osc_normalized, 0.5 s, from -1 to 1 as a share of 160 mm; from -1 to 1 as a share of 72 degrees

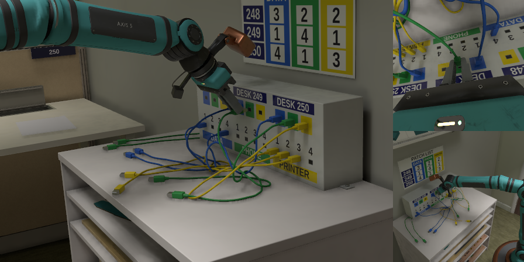R 859 -10 146, 59 -18 -79, 29 96 0, 14. Camera -194 -963 436, 67 70 -24, 71 -70 -6

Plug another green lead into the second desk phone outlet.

[0.029, -0.014, -0.002, 0.000, 0.000, 0.000, 0.99]
